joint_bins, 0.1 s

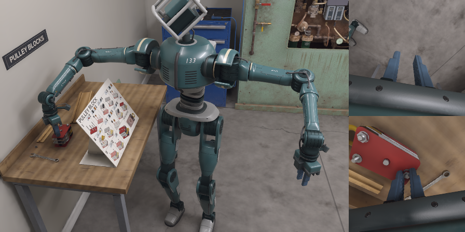R joints 92 74 -115 72 -82 68 22, 430 -560 88, 0 0 -100, 44 90 0, 12. L joints 94 96 -112 84 -88 72 -66, 309 622 100, 0 0 -100, 80 60 0, 26. Torso joints 495. Base. Camera 1339 565 1042, -75 -37 -56, -42 91 -4

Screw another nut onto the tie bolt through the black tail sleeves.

130 127 125 127 130 127 141 22 128 128 128 128 128 128 128 61 128 128 128 128
